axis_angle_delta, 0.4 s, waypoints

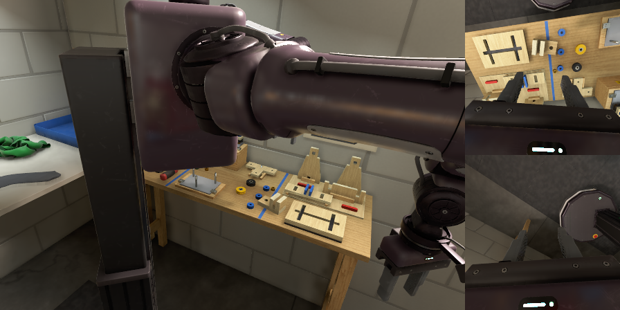R 401 -297 212, 0 -1 -100, -100 5 0, 50. L 404 245 299, 0 0 -100, -59 81 0, 62. Base. Camera -12 -545 649, 26 86 -44, 96 -26 5

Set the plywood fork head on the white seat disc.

right position: 0.1 -0.2 -0.1; rotation: 0.87 0.45 -0.19 0.1
left position: 0.6 -1.3 -15.8; rotation: 0.07 -0.14 -0.99 1.1
base: 0.0 0.0 0.0
